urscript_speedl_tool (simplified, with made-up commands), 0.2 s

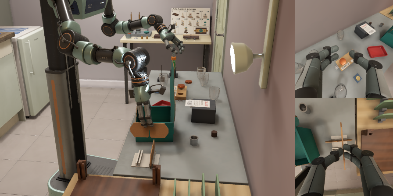R -3 543 1034, 16 98 -6, -15 -4 -99, 0, tips 0 -9 144, 12 5 146, -12 6 146. L 168 482 1773, 54 62 -57, -72 0 -69, 26, tips 0 22 145, 12 -21 147, -12 -21 147. Base. Camera 1521, 0 40 92, 100 1 0

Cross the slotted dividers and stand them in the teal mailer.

right: speedl(in_tool([0.000, 0.000, 0.000, 0.00, 0.00, 0.00]), a=5)
right: rq_move(255)
right: set_thumb([0.000, 0.000, 0.000])
right: set_index([0.000, 0.000, 0.000])
right: set_middle([0.000, 0.000, 0.000])
left: speedl(in_tool([0.000, 0.000, 0.000, 0.00, 0.00, 0.00]), a=5)
left: rq_move(202)
left: set_thumb([0.000, 0.000, 0.000])
left: set_index([0.000, 0.000, 0.000])
left: set_middle([0.000, 0.000, 0.000])
set_base([0.003, 0.070, 0.11])
